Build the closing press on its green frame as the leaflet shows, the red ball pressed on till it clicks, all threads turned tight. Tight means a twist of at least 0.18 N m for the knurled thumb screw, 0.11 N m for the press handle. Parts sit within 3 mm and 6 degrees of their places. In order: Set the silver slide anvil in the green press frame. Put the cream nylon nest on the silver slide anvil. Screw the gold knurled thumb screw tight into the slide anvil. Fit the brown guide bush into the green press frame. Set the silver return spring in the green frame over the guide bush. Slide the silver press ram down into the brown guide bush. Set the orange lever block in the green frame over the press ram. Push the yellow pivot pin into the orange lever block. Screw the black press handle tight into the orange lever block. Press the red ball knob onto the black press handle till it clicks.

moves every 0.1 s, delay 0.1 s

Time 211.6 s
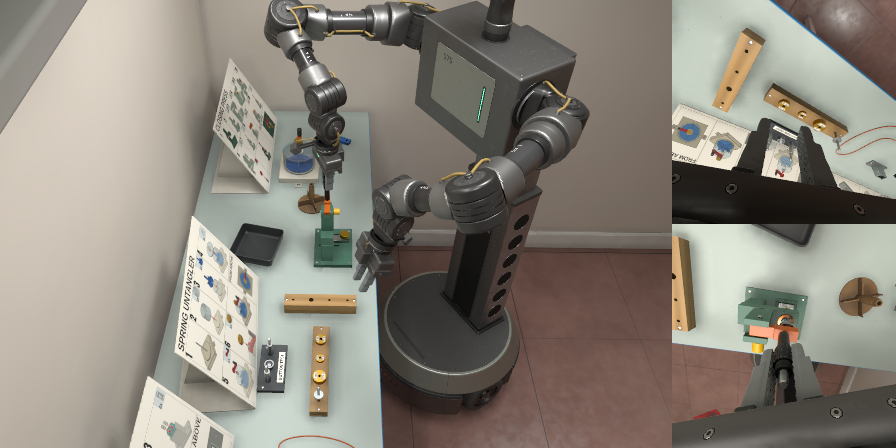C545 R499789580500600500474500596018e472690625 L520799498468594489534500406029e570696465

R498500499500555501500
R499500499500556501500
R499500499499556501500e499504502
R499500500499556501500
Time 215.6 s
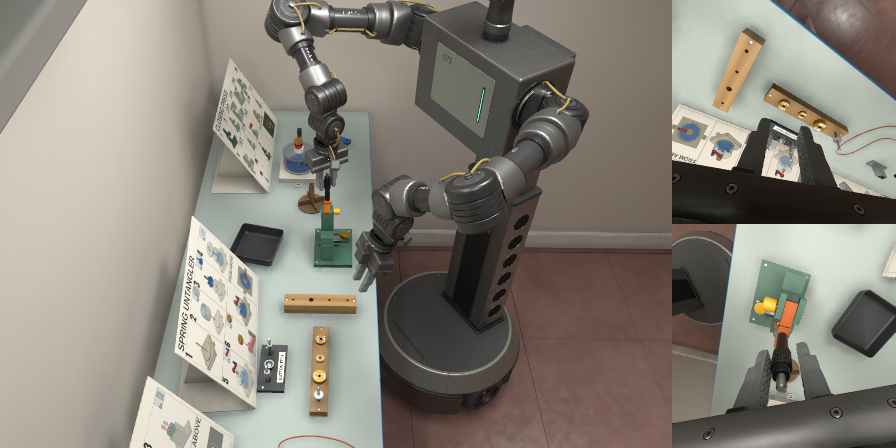C545 R498790580500600500417500444028e473685623 L520799498468594489534500406029e570697465

R501500500500443500500e502494497
R500499500500444500500
R500500500500445500500
R500500500500453499500
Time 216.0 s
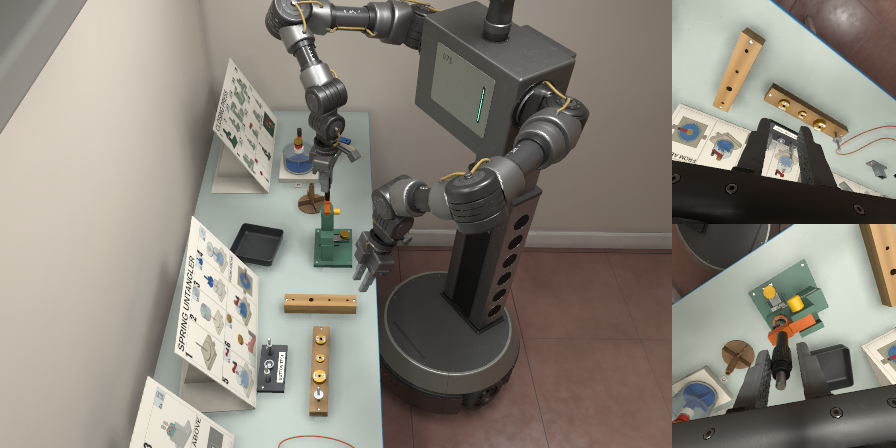C545 R499790580499600500481500402028e474683622 L520799498468594489534500406029e570696465

R500500501500465500487
R499500501500491500500e502496498
R500500500500517500500
R500499500500539500500
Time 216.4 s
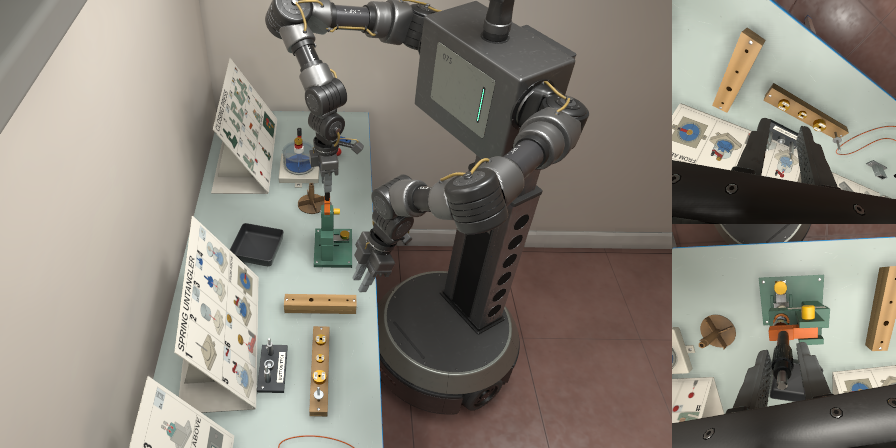C545 R498790580500600500514500401028e475682621 L520799498468594489534500406029e570697465

R501500500500551500500
R500500500500555500500
R500500499500555500494
R500500499500556500500e499504501
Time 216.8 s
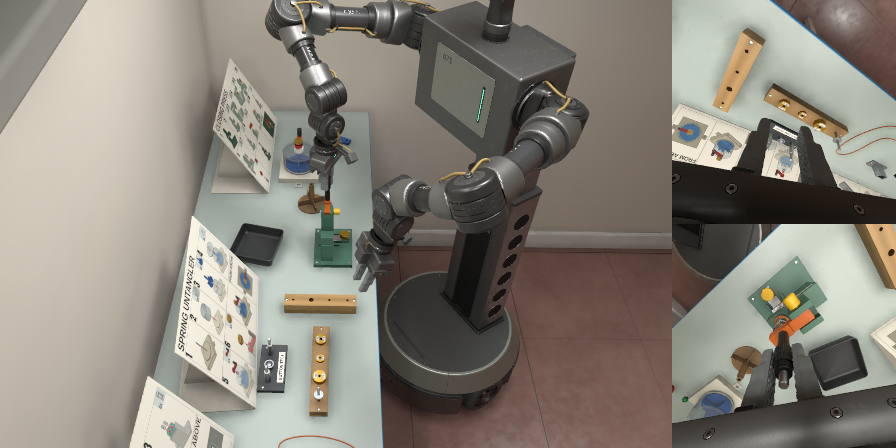C545 R499790580500600500448500415018e474683622 L520799498468594489534500406029e570696465

R500500499499556500500
R500500499499556500500
R500500498499556500500
R500501498499557501500e499505500
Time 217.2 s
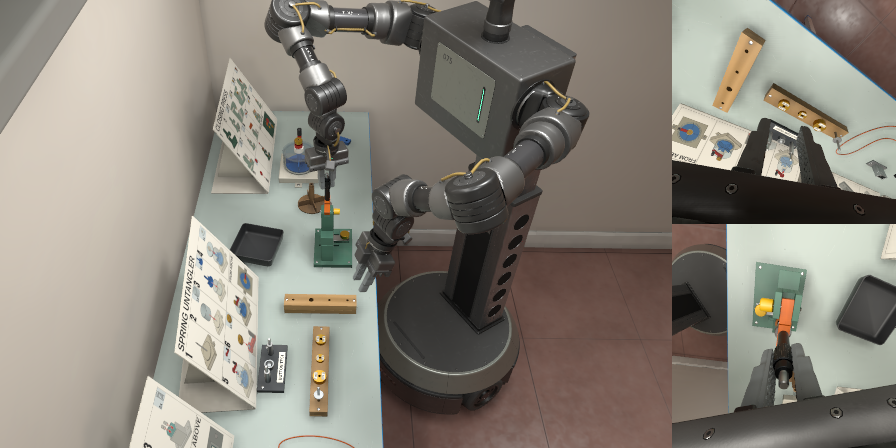C545 R499790580500600500403500474018e473685624 L520799498468594489534500406029e570697465

R500501498499557501500
R499501498500557501500
R499500498500556500500
R499501498499556500500e499504502
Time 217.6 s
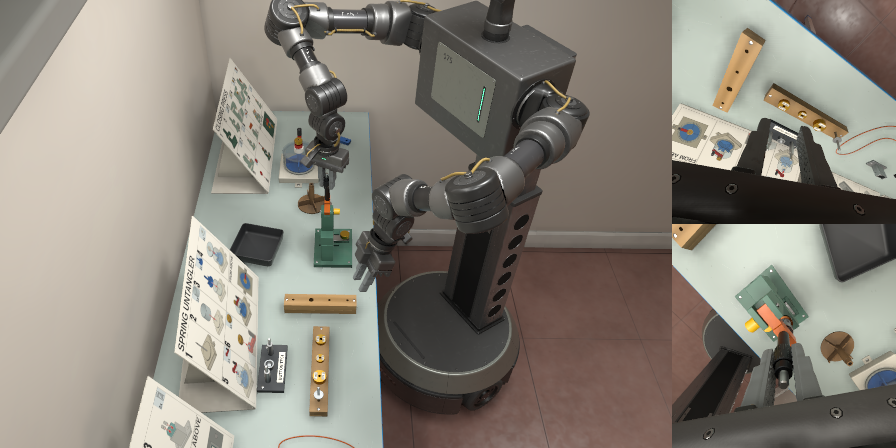C545 R499790580500600501413500550018e472688624 L520798498468594489534500406029e570696465

R499501499499557501500
R499501499499556501500
R499501499500556501500
R498500499500556500500e499504502
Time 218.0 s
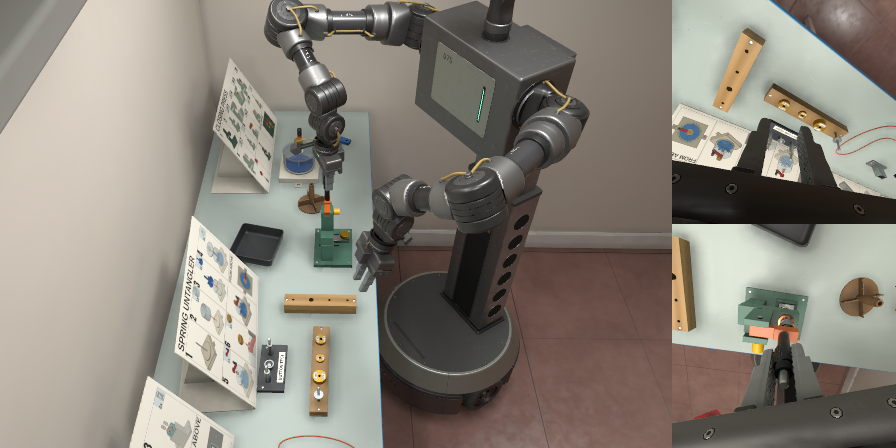C545 R499790580500600500473500596018e472690625 L520799498468594489534500406029e570696465

R498500499500557500500
R499501499500556501500
R499501499500556501500
R499500499500556501500e499504501
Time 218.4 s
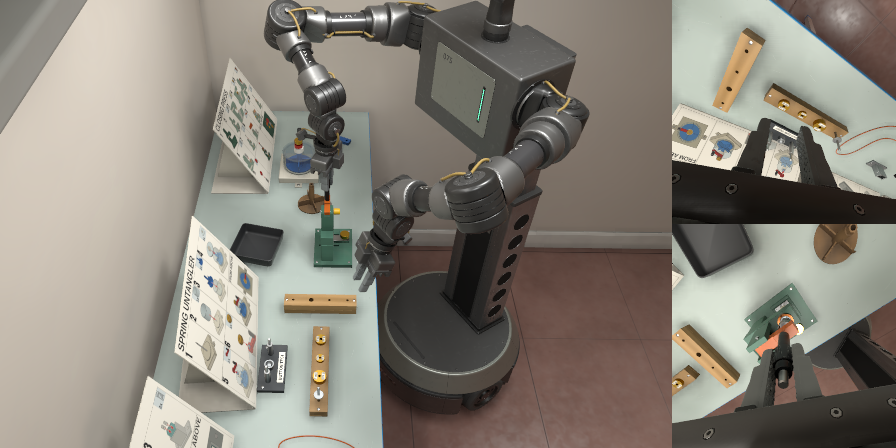C545 R499790580500600500548499588018e471692626 L520799498468594489534500406029e570696465

R499500499499557501500
R499500499499557501500
R499500499499555501500e499503502
R499500499499555500500
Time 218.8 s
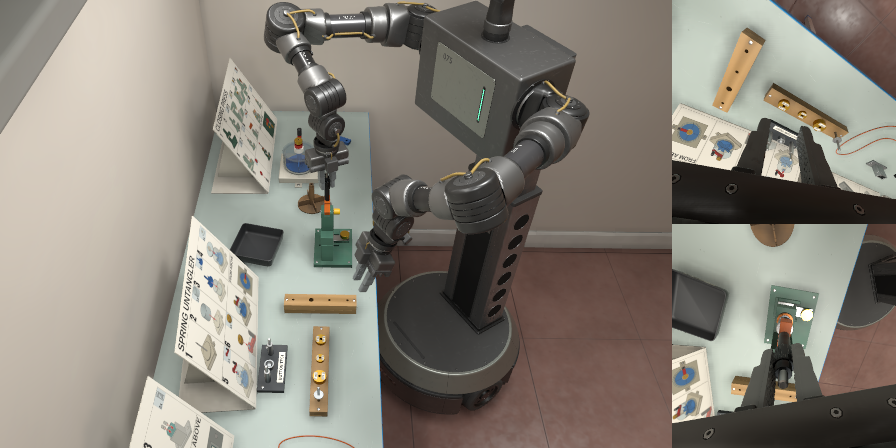C545 R499790580500600500596500529018e471694626 L520799498468594489534500406029e570696465

R500500499499555500500
R500500499499548501500
R500500500500538501500
R500500500500522500500
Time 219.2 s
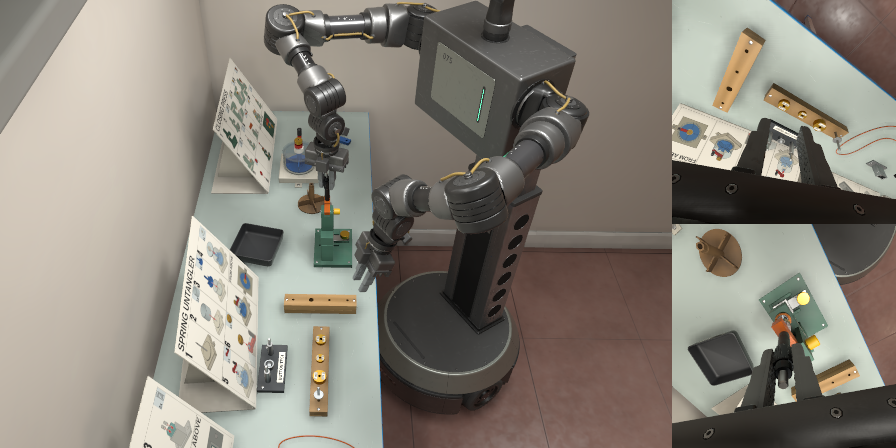C545 R499790580500600500592500460018e470696627 L520799498468594489534500406029e570696465

hold
R500500500499502500500
hold
hold
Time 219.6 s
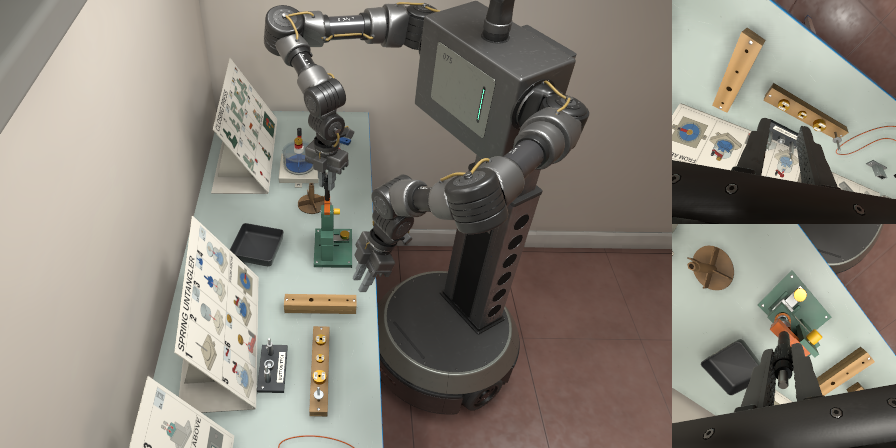C545 R499790580500600500586500448018e470697627 L520799498468594489534500406029e570696465

hold
R499500499500487500510e501494498
R499500499500473500500
R500500499500460500500
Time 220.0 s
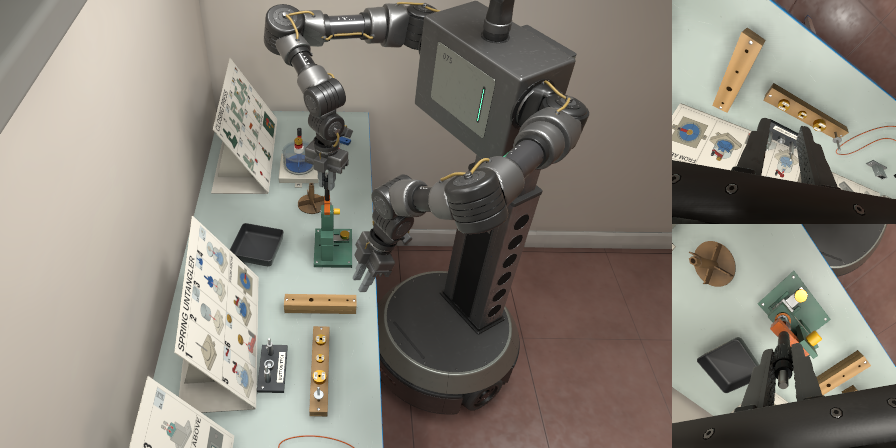C545 R499790580500600500591500458018e470696627 L520799498468594489534500406029e570696465

R500500500500452500500
R500500500500448500500
R500500501500446500500e502494497
R501500500499445500500
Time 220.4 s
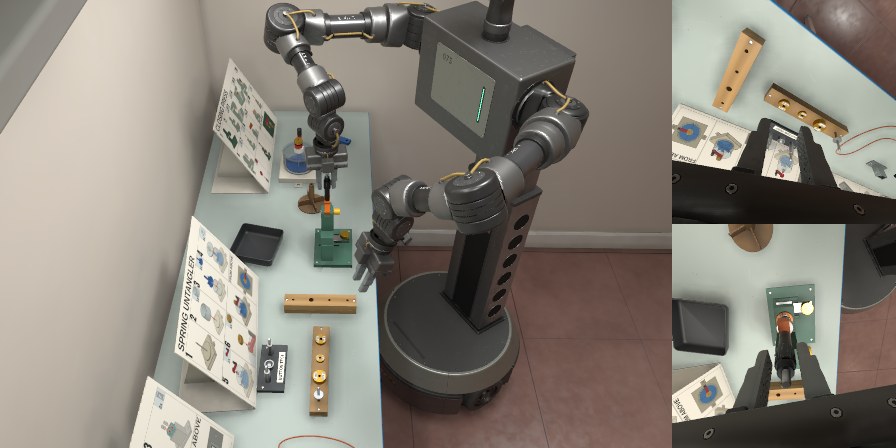C545 R498790580500600500598500522028e471695627 L520799498468594489534500406029e570696465

R501500500499445500500
R500500500500447500500
R500500500500446501500e502494496
R500500500500446500500
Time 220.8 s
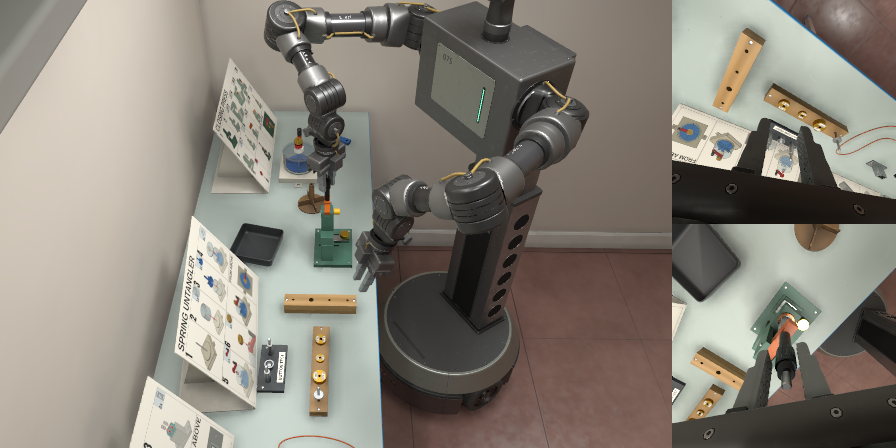C545 R498790580500600500556500583028e471693626 L520799498468594489534500406029e570697465

R500499500500446500500
R500499500500446500500
R500500501500447500500e502493497
R500500501500446500500
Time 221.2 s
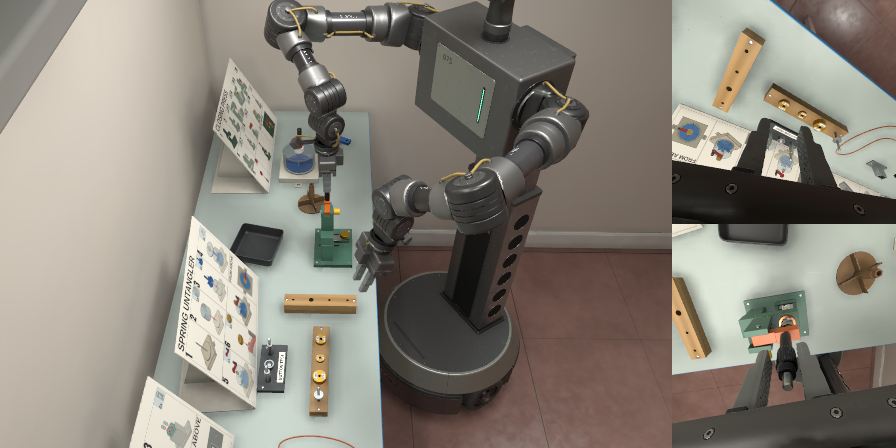C545 R499790580500600500485500599028e472691625 L520799498468594489534500406029e570697465

R500500500500447500500
R500500499500446500500
R500500500500446500500
R500500500500445500500e502493497
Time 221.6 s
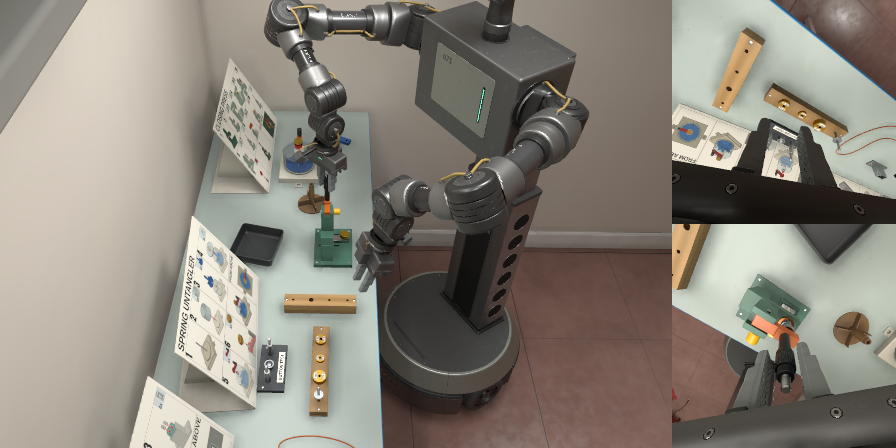C545 R498790580500600500422500563028e472689624 L520799498468594489534500406029e570697465

R500500501500447500500
R500500500500455500500
R500500500500466500472
R500499500500492500500
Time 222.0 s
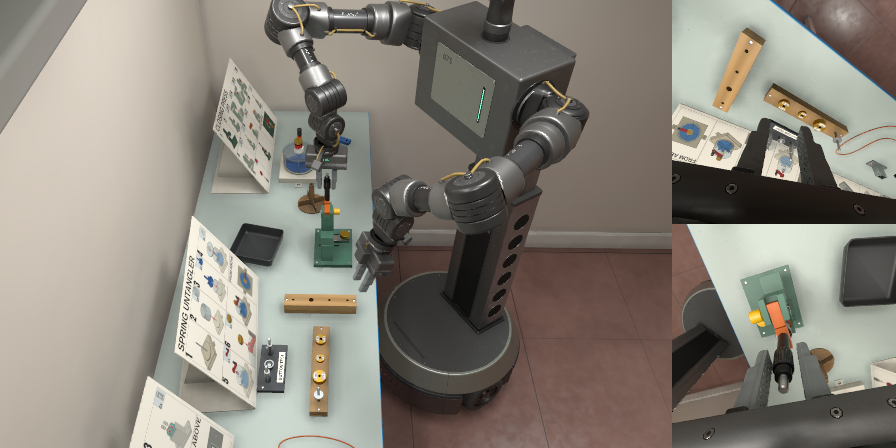C545 R499790580500600500400500501028e473687624 L520799498468594489534500406029e570696465

R500499500500518500500
R500500500500539500500e498502503
R500500500500550500500
R500500500500556500500
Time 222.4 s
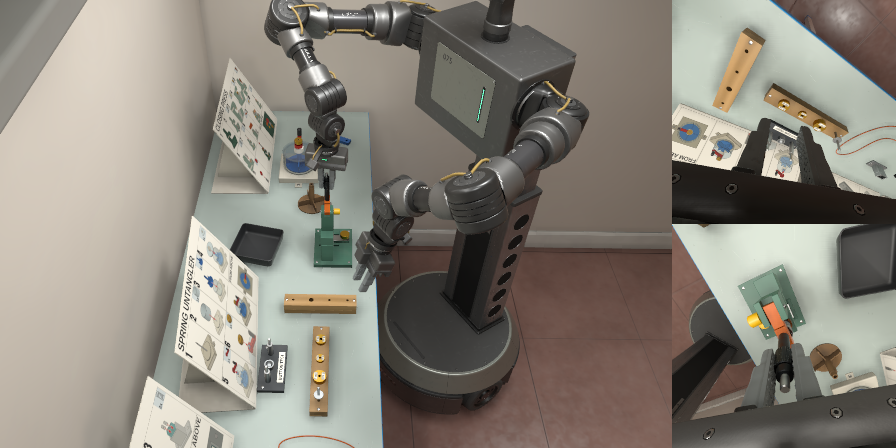C545 R499790580500600500404500528018e473687624 L520799498468594489534500406029e570697465

R500500500500557500500e499503502
R500500500500557501500
R500500500500556501500
R500500500500555501500
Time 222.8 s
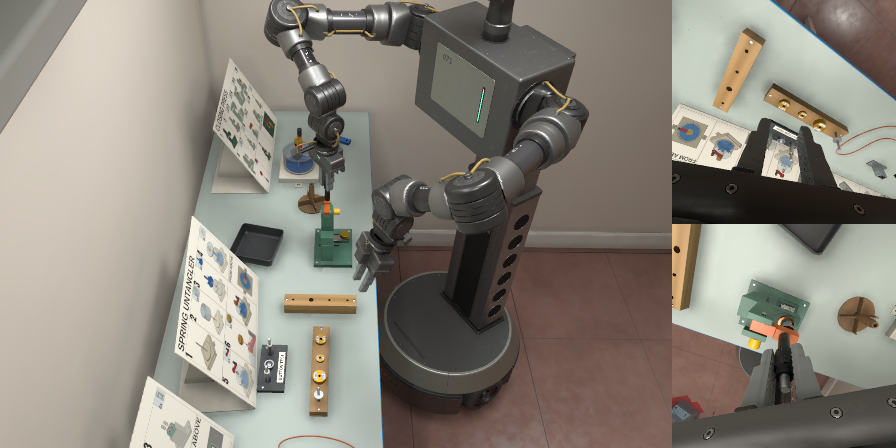C545 R499790580500600500452500588018e472689625 L520799498468594489534500406029e570697465

R500501499499557500500e498505503
R500501499499557500500
R500501499500556500500
R500501499500557500500
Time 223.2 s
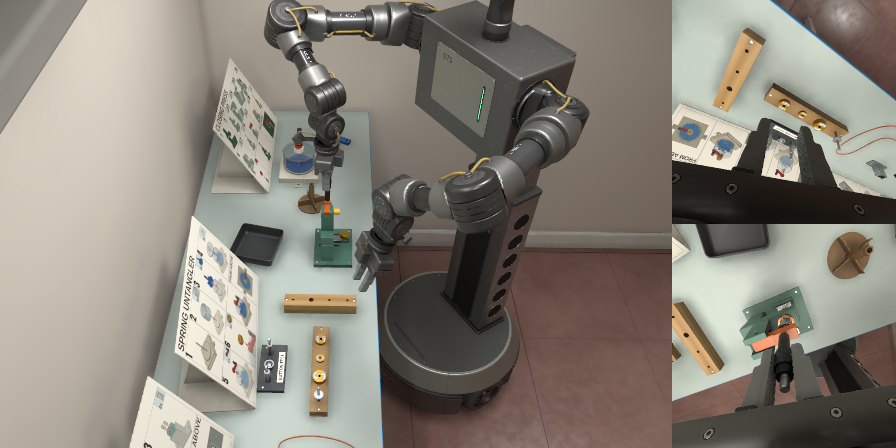C545 R499790580500600500527500596018e471691626 L520798498468594489534500406029e570696465

R500501499500555500500e499504502
R500501499500548500500
R500501499500539501500
R499501498500533501500
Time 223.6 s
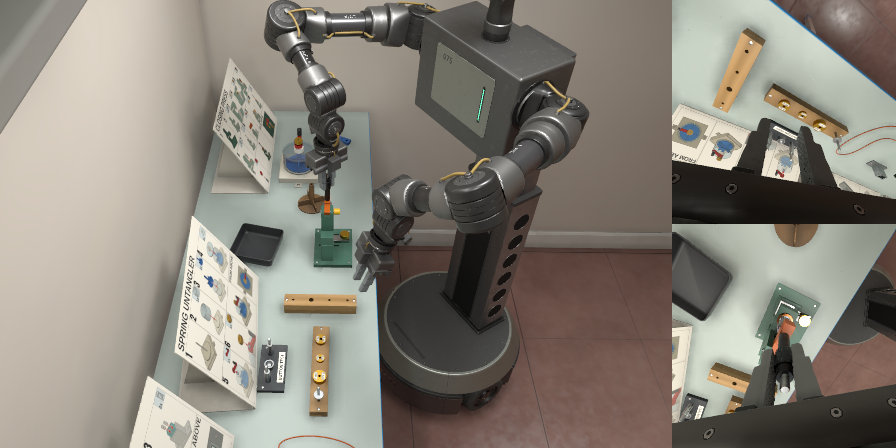C545 R499790580500600500583499556018e471693626 L520799498468594489534500406029e570697465

R499501498499531501500
R499501499499529500500
R499501499499529501500
R499501498500528500500e500501499
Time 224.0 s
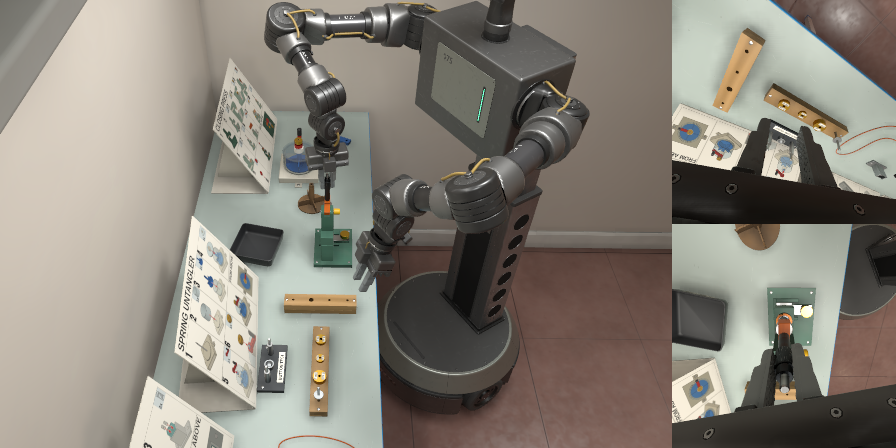C545 R499790580500600500599500517018e471694627 L520798498468594489534500406029e570697465

R499501498500529500500
R499501498500529501500
R499501498499529501500
R499501498499528501500
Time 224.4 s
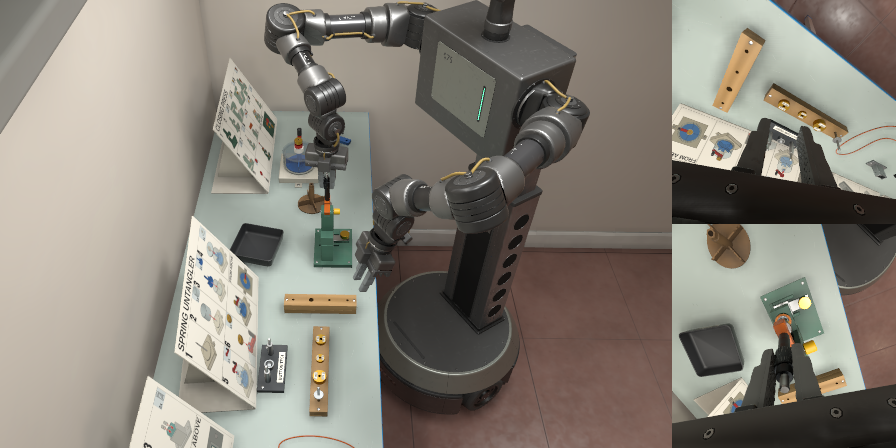C545 R499790580500600501597500477018e471695627 L520799498468594489534500406029e570696465

R499501499499527501500
R499501498499518501500
hold
R498501498
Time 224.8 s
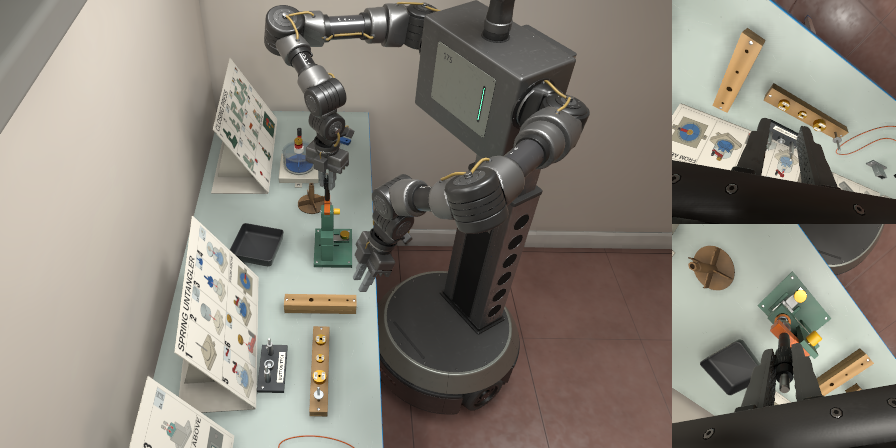C545 R499790580500600500586500449018e470697627 L520799498468594489534500406029e570696465

hold
hold
R500500499500500500500
hold
hold
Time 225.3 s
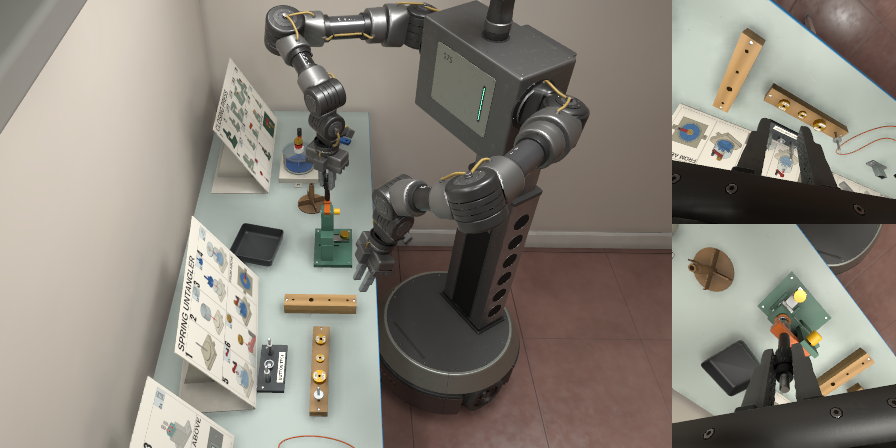C545 R499790580501600501586500448018e470697627 L520799498468594489534500406029e570696465

hold
R500500500500500500500
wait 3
R499501499499487501510
R499501499499473501500
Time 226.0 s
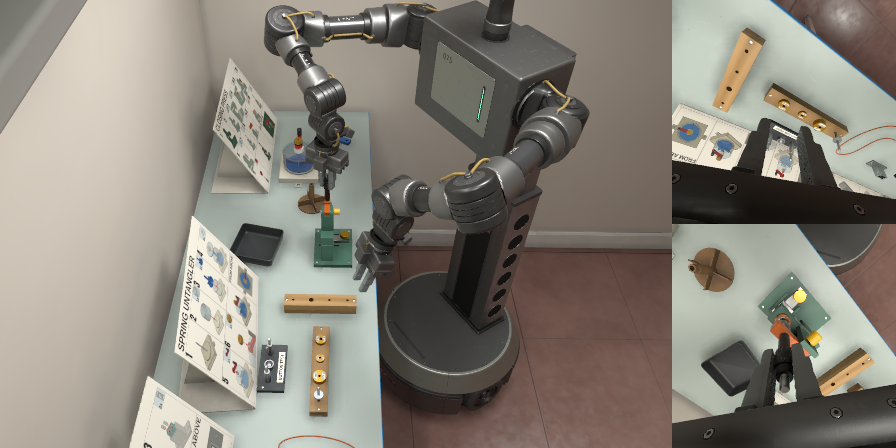C545 R499790580501600501586500449018e470697627 L520799498468594489534500406029e570696465

R499501498499458500500
R499501498500450500500
R499501500500446500500e502494497
R500500500500446500500
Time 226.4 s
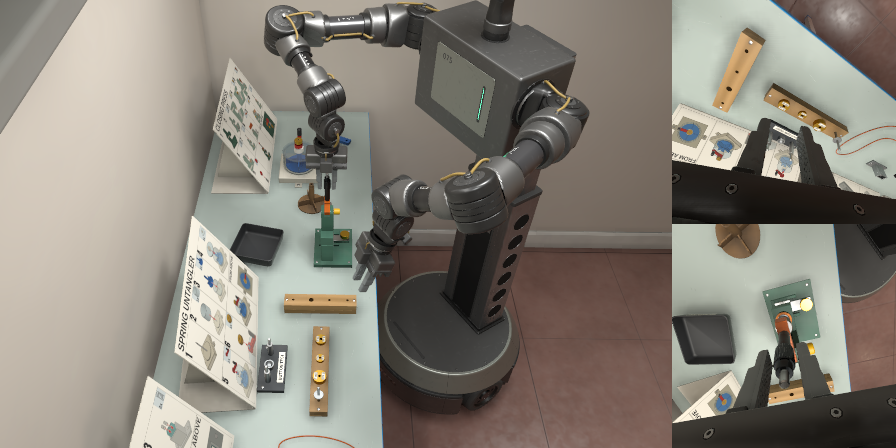C545 R499790580500600500600500506028e470696627 L520799498468594489534500406029e570696465

R501499500500445500500
R501499500500447500500
R500500500500453500500
R499500500500465500472e500495500
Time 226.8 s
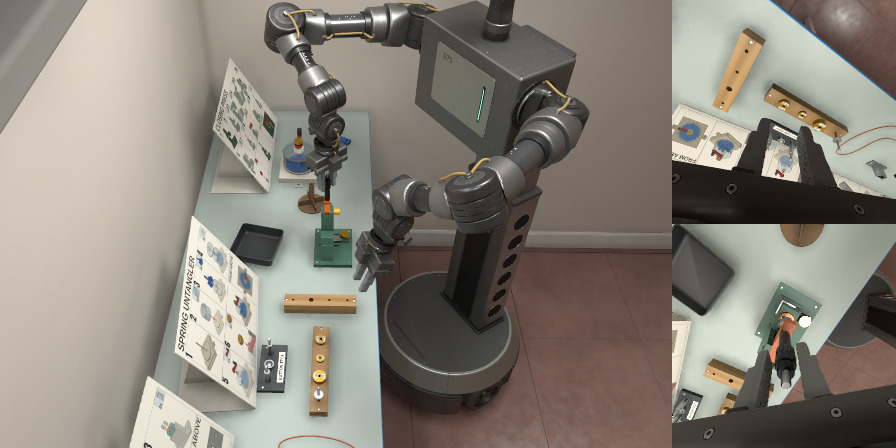C545 R499790580500600500570500572028e471694626 L520799498468594489534500406029e570696465

R500500500500488500500
R500500501500510500500
R501500500500527500500
R500500499500535500500
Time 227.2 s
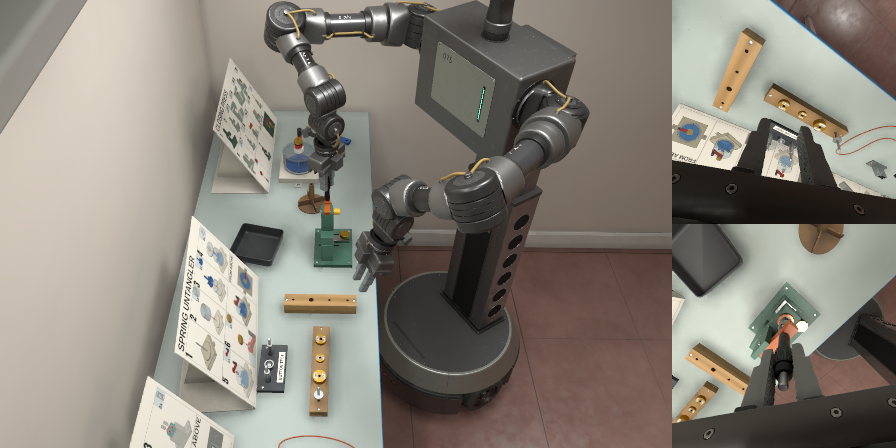C545 R499790580500600500562500578018e471693626 L520799498468594489534500406029e570696465

R500500499500533500500
R499500499499529501500e499500502
R499500499499527501500
R499499499499528501500
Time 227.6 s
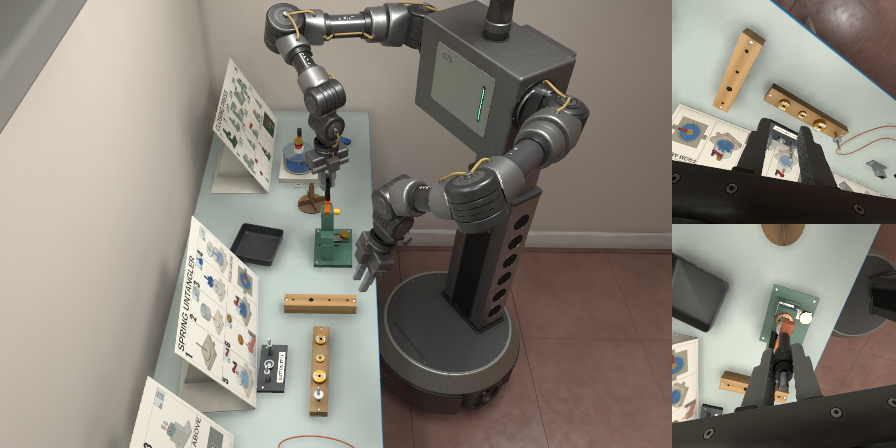C545 R499790580500600500589499545018e471695627 L520799498468594489534500406029e570696465

R499499499499530501500
R498500499499530501500
R498500498499530501500
R498500498499530501500
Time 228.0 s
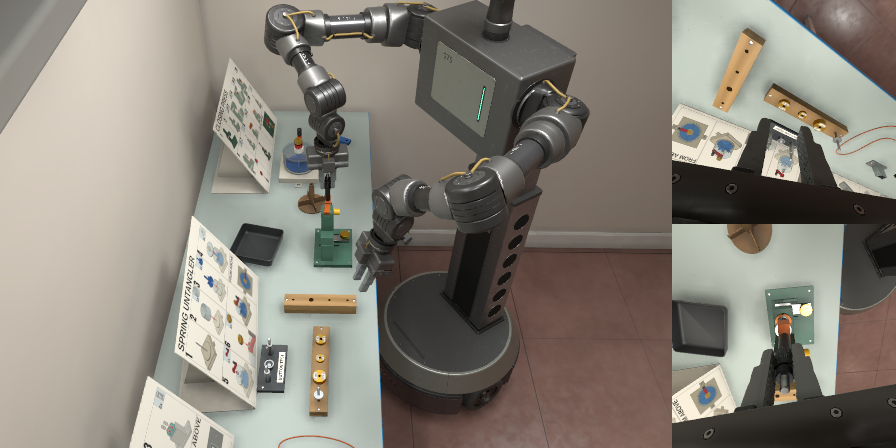C545 R499790580501600500600499508018e470696627 L520798498468594489534500406029e570696465

R498500498500530501500e500499499
R498500499500530501500
R498500500500530501500
R498500500499529501500
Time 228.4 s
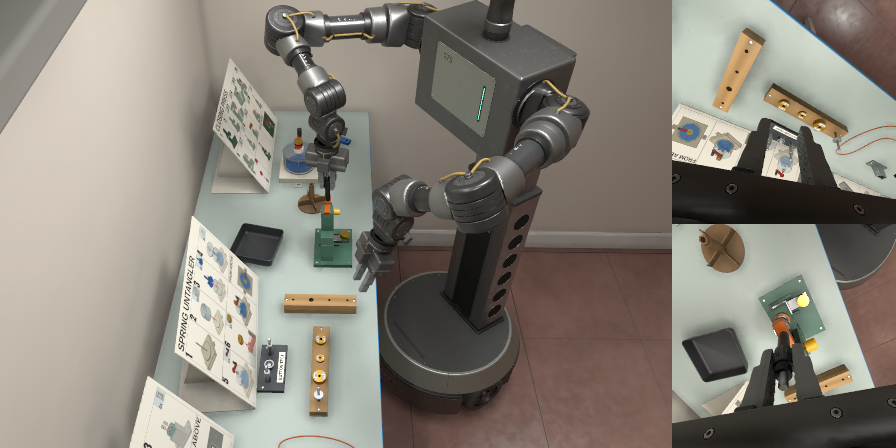C545 R499790580501600500595500469018e470696627 L520799498468594489534500406029e570696465

R498500501500519501500
hold
hold
hold
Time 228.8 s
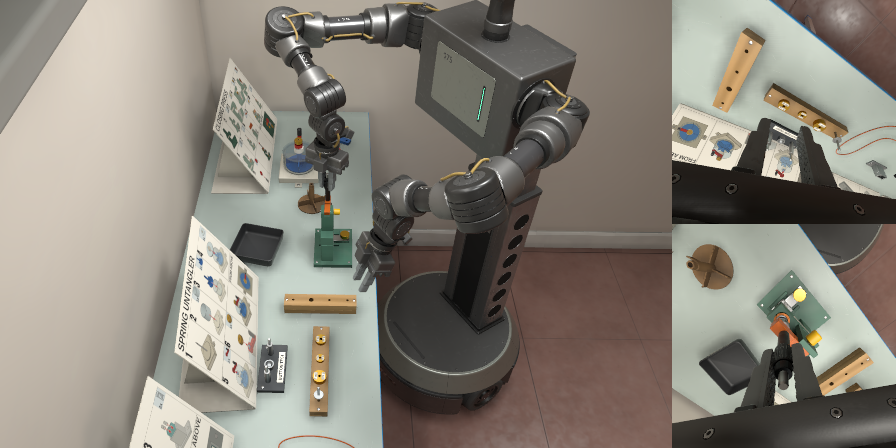C545 R499790580500600500586500450018e470697627 L520799498468594489534500406029e570696465

R499500500500501500513
hold
hold
hold
R500494501e501491500
